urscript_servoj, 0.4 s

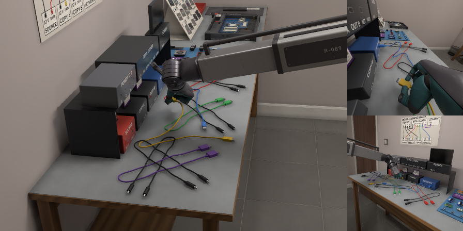R joints -7 76 210 -44 -75 140, 780 -56 49, 47 -12 -88, -35 -93 -6, 0, tips 17 35 104, 18 62 104, 7 32 70, -8 29 64, -17 31 56. Torso joints 697. Base. Camera 146 1331 777, 37 -81 -46, -92 -39 -4
servoj([-0.1152, 1.3178, 0.210, -0.7730, -1.3020, 2.4397])
rq_move(255)
set_thumb([0.017, 0.035, 0.104])
set_index([0.018, 0.062, 0.104])
set_middle([0.007, 0.032, 0.070])
set_ring([-0.008, 0.029, 0.064])
set_little([-0.017, 0.031, 0.056])
set_torso([0.697])
set_base([0.000, 0.000, 0.0000])

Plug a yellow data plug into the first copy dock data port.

servoj([-0.1328, 1.3091, 0.185, -0.7645, -1.0940, 2.2377])
set_thumb([0.019, 0.050, 0.095])
set_index([0.021, 0.049, 0.096])
set_ring([-0.008, 0.029, 0.063])
set_little([-0.017, 0.031, 0.057])
